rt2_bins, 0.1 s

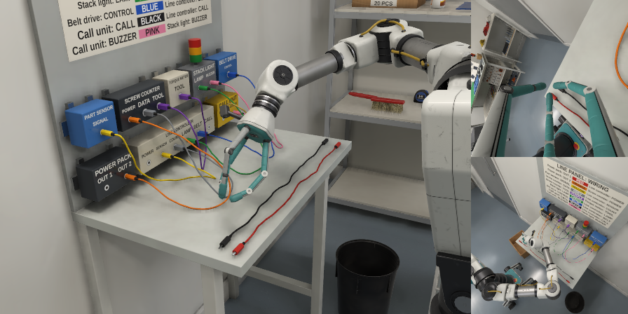R 484 64 105, -1 74 -67, 0 -67 -74, 18, tips 0 -15 200, 13 8 199, -13 8 200. Base. Camera -56 759 584, 54 -73 -41, -81 -58 -4

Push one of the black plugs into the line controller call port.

0 128 127 116 130 128 133 228 128 128 128 128 128 128 128 128 128 128 128 128
